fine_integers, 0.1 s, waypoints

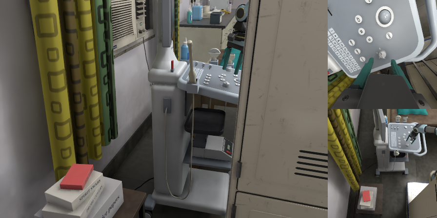R 454 -528 482, 18 1 -98, -87 47 -15, 52. Camera 364 722 851, 28 -86 -42, -95 -30 -1
45393,-52805,48183,-15364,25532,-1263,5188

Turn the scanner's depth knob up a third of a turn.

44665,-52860,52316,-15324,25623,-1209,5188
